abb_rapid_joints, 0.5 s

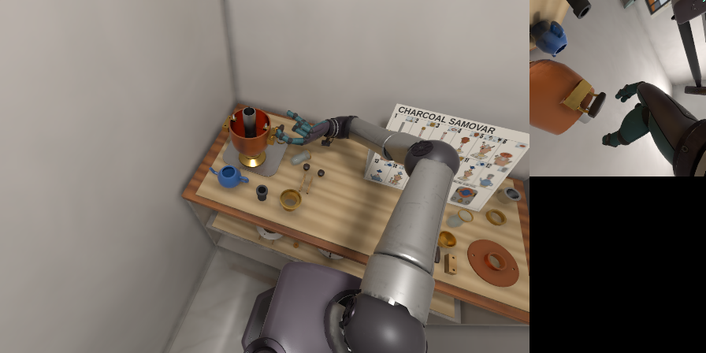R joints 9 87 42 54 -136 -99 -43, 549 310 263, 5 96 27, -100 5 1, 80, tips 15 -2 124, 24 93 126, 6 94 125, -10 40 66, -22 39 60. Torso joints 748. Base. Camera 8 179 858, 48 18 -86, 35 -94 0
MoveAbsJ [8.9,87.0,42.3,53.8,-135.7,-99.4,-42.7], vmax, fine, tool0;
g_MoveTo 80.3;
Set_thumb [14.8,-1.8,124.4];
Set_index [23.7,93.2,125.9];
Set_middle [6.4,94.0,125.5];
Set_ring [-9.9,40.2,66.0];
Set_little [-21.5,38.8,59.6];
Set_torso [747.9];
Set_base [0.0,0.0,0.0];

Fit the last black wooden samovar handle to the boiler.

MoveAbsJ [34.1,67.6,40.1,95.0,-121.9,-68.2,-55.8], vmax, fine, tool0;
g_MoveTo 41.6;
Set_thumb [14.8,19.3,124.5];
Set_index [23.6,73.5,125.5];
Set_middle [6.4,72.8,125.6];
Set_ring [-10.0,40.3,65.3];
Set_little [-20.8,39.1,59.3];
Set_torso [749.1];
